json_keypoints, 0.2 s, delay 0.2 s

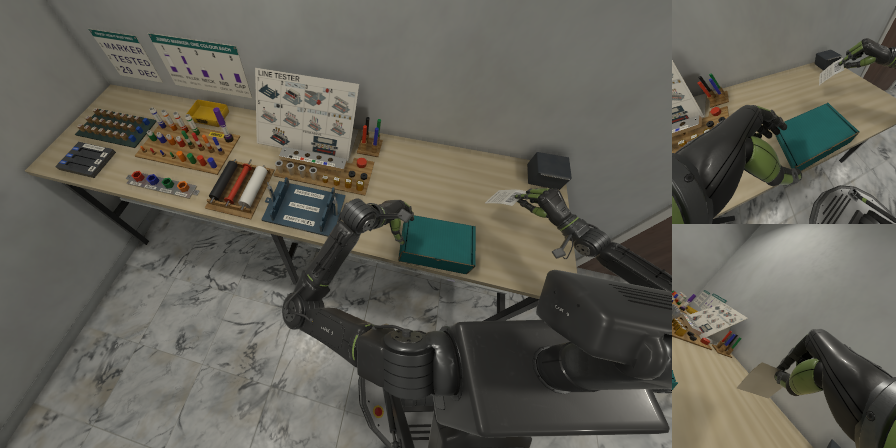R 526 -241 981, 69 45 -57, 46 34 82, 0, tips 15 40 124, 17 51 125, 6 45 63, -10 42 56, -22 42 51. L 403 146 1024, -21 -48 -85, -92 38 2, 67, tips 14 -6 125, 21 -88 126, 4 -88 126, -13 -89 122, -27 -91 109. Base. Camera -6 339 1783, 49 1 -87, -2 -100 -2
{"right": {"points": [443.2, -294.8, 1048.8, 521.9, -244.6, 972.6, 531.0, -237.9, 989.1], "thumb": [15.0, 40.2, 123.5], "index": [16.7, 50.6, 125.2], "middle": [6.3, 45.3, 62.6], "ring": [-10.1, 42.3, 56.0], "little": [-22.1, 42.1, 50.6]}, "left": {"points": [428.2, 203.5, 1126.6, 362.2, 163.1, 1025.1, 443.0, 129.7, 1023.5], "thumb": [14.5, -5.8, 124.8], "index": [21.4, -88.2, 125.8], "middle": [3.7, -88.5, 125.5], "ring": [-12.6, -88.7, 121.8], "little": [-27.2, -90.6, 108.7]}, "base": [0.0, 0.0, 0.000]}

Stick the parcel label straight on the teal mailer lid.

{"right": {"points": [422.9, -239.7, 1054.2, 483.9, -167.0, 980.1, 490.5, -158.2, 996.8], "thumb": [16.1, 48.1, 121.1], "index": [18.2, 39.8, 120.8], "middle": [6.3, 44.5, 63.1], "ring": [-10.5, 41.7, 56.8], "little": [-21.4, 41.3, 50.9]}, "left": {"points": [427.8, 203.5, 1126.9, 361.7, 163.2, 1025.3, 442.7, 129.7, 1023.7], "thumb": [14.6, -5.7, 124.8], "index": [21.5, -88.3, 125.8], "middle": [4.2, -88.5, 125.5], "ring": [-12.5, -88.2, 121.5], "little": [-27.1, -90.7, 108.9]}}
